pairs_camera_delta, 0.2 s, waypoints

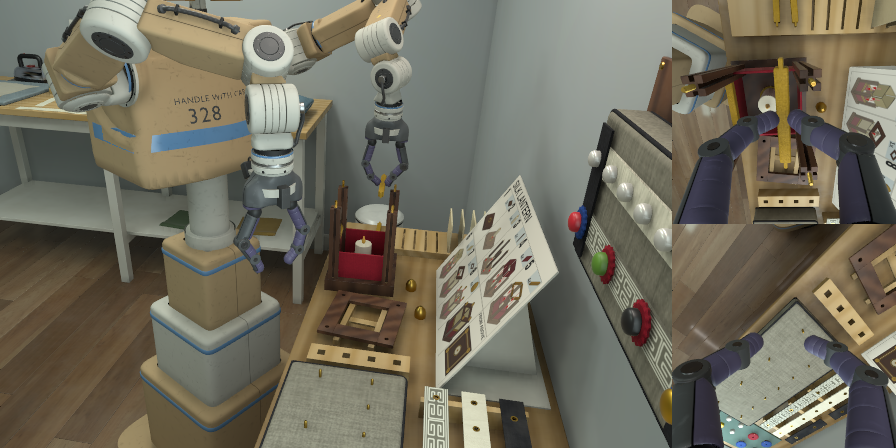R -96 55 838, -4 90 44, 83 -21 51, 36, tips 0 -26 146, 0 26 146. L 106 -98 1212, -2 86 52, 99 10 -12, 6, tips 0 11 146, 0 -12 146. Base. Camera 668, 3 -90 -43

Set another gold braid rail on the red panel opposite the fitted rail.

R: position x=+0 y=+0 z=+0 rotation rx=+0.1 ry=+0.0 rz=+0.0 grip=+1 thumb thumb_x=+0 thumb_y=-1 thumb_z=+0 index index_x=+0 index_y=+0 index_z=+0 | L: position x=+22 y=+7 z=-29 rotation rx=-0.6 ry=-0.5 rz=-0.3 grip=-6 thumb thumb_x=+0 thumb_y=-12 thumb_z=-6 index index_x=+0 index_y=+18 index_z=-9 | base forward=+0 left=+0 turn_left=+0.0
